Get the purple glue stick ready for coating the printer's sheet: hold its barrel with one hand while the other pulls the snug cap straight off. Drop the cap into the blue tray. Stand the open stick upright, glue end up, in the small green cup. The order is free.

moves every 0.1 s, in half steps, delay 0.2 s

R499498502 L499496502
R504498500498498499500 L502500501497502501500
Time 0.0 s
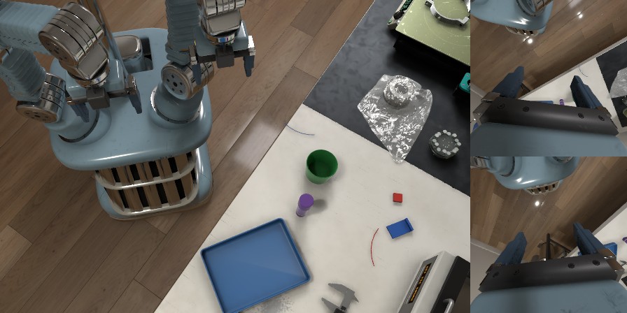C566 R439688357500600500598500519094e379669393 L494688379500600500598500519094e470669444

R512500495496496495497 L506504497495504502496
R529506489492490493500 L517508491488508500500
R547512481488484489497 L528516483481514501497
R564516476483480486500 L536522481475518504500
R573516472479478484497 L539524476470520504496
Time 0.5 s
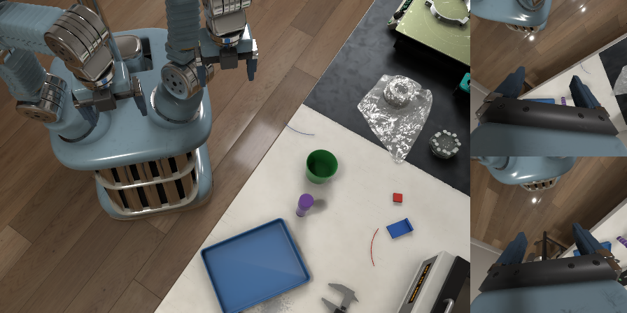C566 R445690354505600495597497526089e382669392 L497690377499600492599502513087e470669446

R578518470478476481500 L541524475468522505500
R579518469478474481497 L543526476469522503497
R581518470478474481500 L543526476469522503500
R581518470478474481497 L541524475470522504496
R579518469478474481500 L541524475469522506500
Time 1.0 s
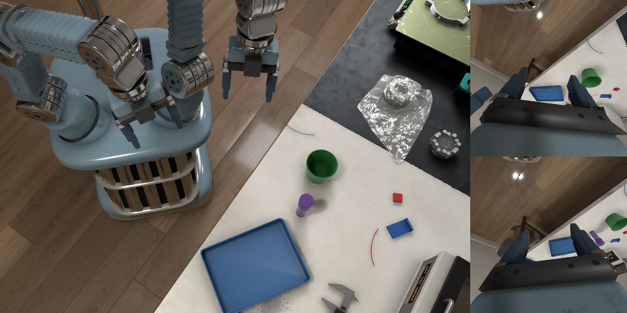C566 R465695346522595480587490547083e387671391 L509698370490594467599508492080e473671452

R580516471478474481500 L541524475468522505497
R580516471478474481500 L540524477469522503500
R578516470479474479495 L540522477470522504497
R580516471479474479500 L540522477470522504500
R580514471478474481497 L540522477469520503497
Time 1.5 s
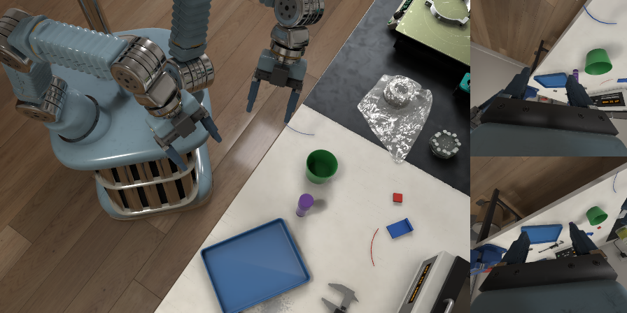C566 R485700339540587471574488566075e392672389 L519705364478582447595508471070e479672453

R579514473478474481500 L538522480470520504500
R579514473479474479497 L536520481473518503500
R581516474479474479500 L527514485478514502500
R579514473478474481500 L517506491486510501500
R575514476480476482500 L508502498493506501500
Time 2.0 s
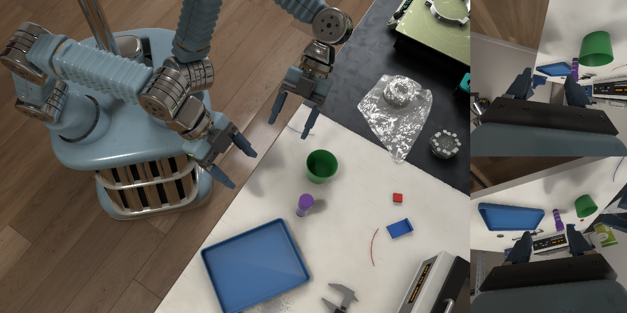C566 R506705331561573468554491583069e398676384 L529711358464565434588502453067e489673449

R567512478482478483497
R553508484485484485500
R535504487490488490500
R519500495494494494500 L497496501
R505496498497498496500
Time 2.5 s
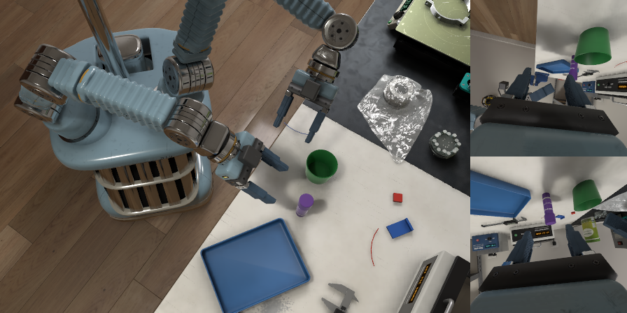C566 R524709325575559471536500593066e407684375 L531712357461562432587500450067e491673446

hold
hold
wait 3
R496494503 L496494503
hold
L496494503
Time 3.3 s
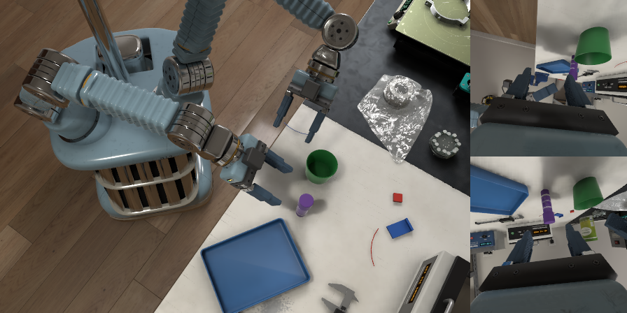C566 R525709325577557471536500593066e407684375 L531712357461562432587500450067e491673446

hold
hold
R503500499
R511506497500500500494
R522516494
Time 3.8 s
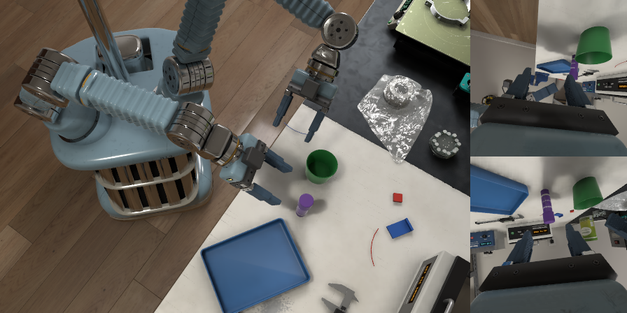C566 R525709325577557471536500593066e408684375 L531712357461562432587500450067e491673447

R533526491500500500496
R540530486
R543532485500498500497
R537528486
R531522490
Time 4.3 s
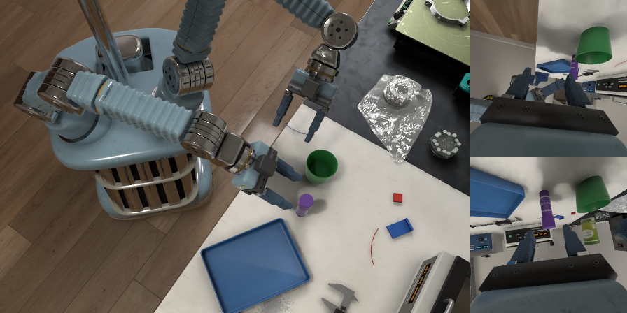C566 R533715322576558471535500594052e417692372 L531712357461562432587500450067e491673447

R523514492
R515508494
R505502498
hold
hold
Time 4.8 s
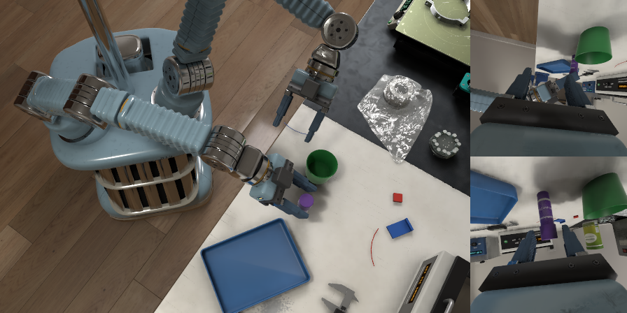C566 R540720319576558472535500594053e423699370 L531712357461562432587500450067e491673447

R497494501498500499460
R499496502498500499460
R499496502500500500460
R497498501500500500462
R497496501
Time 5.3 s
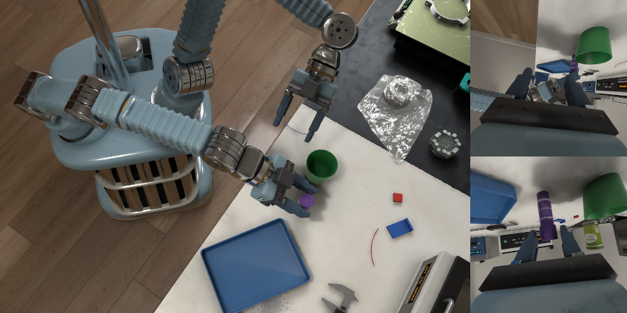C566 R540720319577557471535500594038e423699370 L531712357461562432587500450067e491673447

hold
hold
hold
R496486503
R495474504500498500500
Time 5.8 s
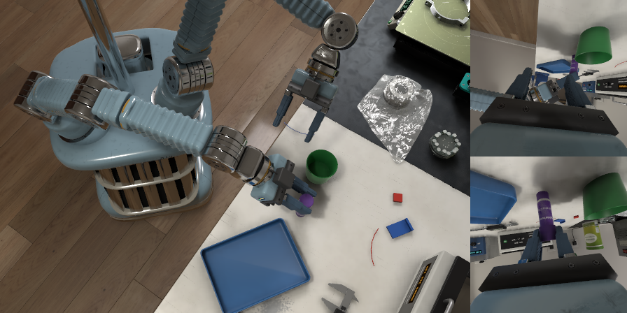C566 R540721319577558471535500594030e424699370 L531712357461562432587500450067e491673447

R490466517500488500500
R485468531500478500500
R480478544501470498500
R477488549501466498500
R475494553500464500500
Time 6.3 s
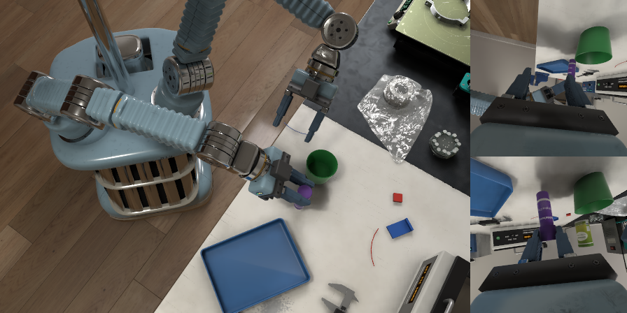C566 R538715323579558480525500597030e422698369 L531712357461562432587500450067e491673447

R475496553500464500500
R475498553502464501500
R474498552502462501500
R474498552500462500500
R475502550500464500500
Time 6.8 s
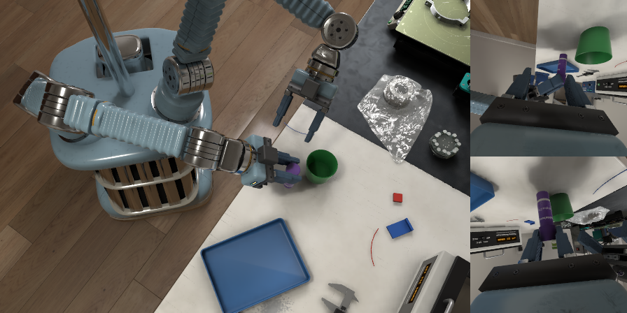C566 R532714338581558509489500599030e411694362 L531712357461562432587500450067e491673447

R478512540500470500500
R483524531501478498500
R489526519501488498500
R493520508
R496510503
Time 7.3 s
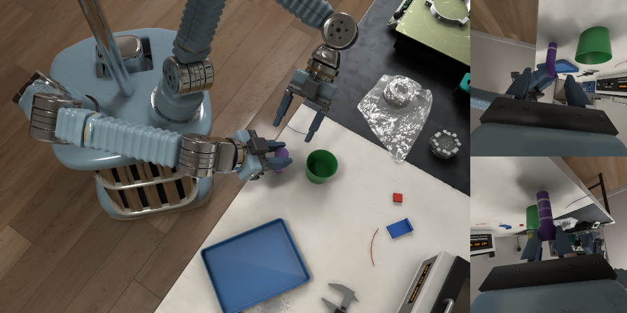C566 R527719347578557527467500594030e406695357 L531712357461562432587500450067e491673447

hold
hold
hold
L497502498499500502497
L495512497
L491526491
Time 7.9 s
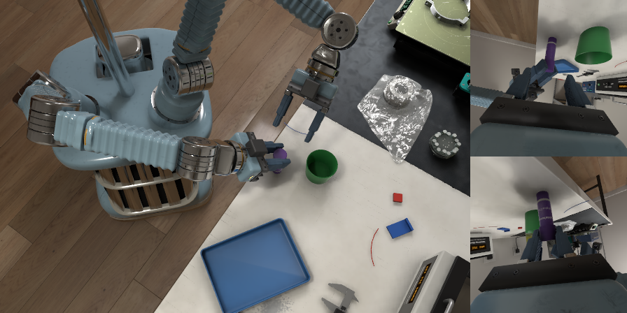C566 R527720347578557527467500594030e406695357 L531712357461562432587500450067e491673447

L490536485498500499488
L486550481
L485558478500500500495
L484556475
L484548475501500498497
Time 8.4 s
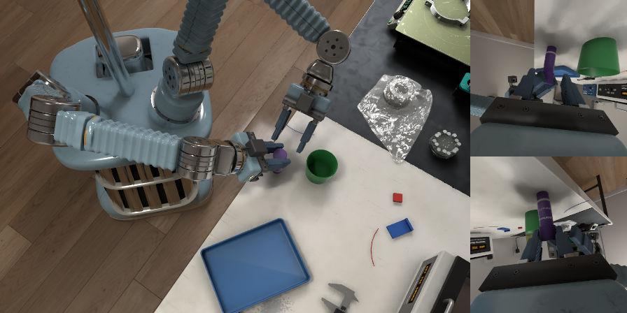C566 R527720347578557527467500594030e406695357 L528723352460561432587500450047e492673445

L484538475
L483526477
L486516481
L489510487
hold
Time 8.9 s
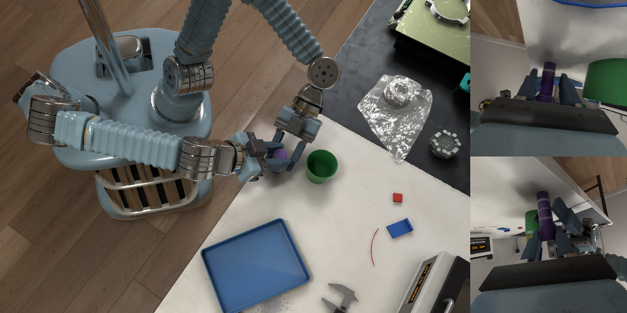C566 R527720347578557527467500594030e406695357 L525734346460561432586500450044e495673441

hold
hold
L497496501500500500460
L497496501500500500460
L497496501500500500462
L499496502
